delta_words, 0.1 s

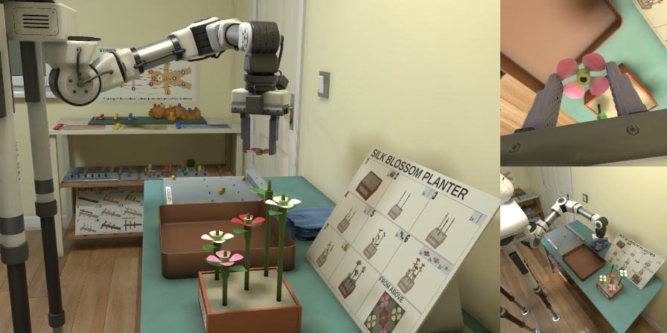R 24 197 1004, 1 100 1, 94 0 -35, 47. Base. Camera 466, 1 23 97, 100 -2 0

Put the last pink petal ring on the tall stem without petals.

R right 9 up 3 near 55 cw 6 close 5 B500500500
